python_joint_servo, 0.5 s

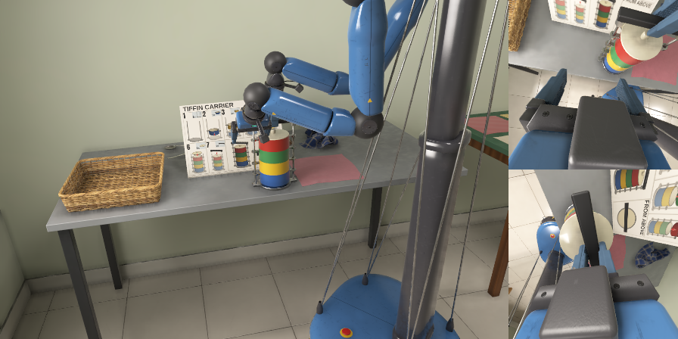R joints -47 22 90 -13 -111 -9, 445 105 253, 16 -13 -98, 76 -62 21, 23. L joints 37 -12 124 39 -98 -65, 406 288 257, 50 -40 -77, -63 -78 0, 94. Torso joints 843. Base. Camera -415 1242 715, 59 -69 -42, -77 -63 -4
right.servo_j([-0.817, 0.390, 1.571, -0.222, -1.936, -0.150])
right.gripper.move(0.023)
left.servo_j([0.649, -0.210, 2.164, 0.682, -1.715, -1.143])
left.gripper.move(0.094)
torso.move(0.843)
base.move(0.000, 0.000, 0.000)

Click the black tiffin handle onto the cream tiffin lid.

right.servo_j([-0.816, 0.387, 1.550, -0.220, -1.913, -0.145])
right.gripper.move(0.000)
left.servo_j([0.649, -0.208, 2.161, 0.682, -1.715, -1.143])
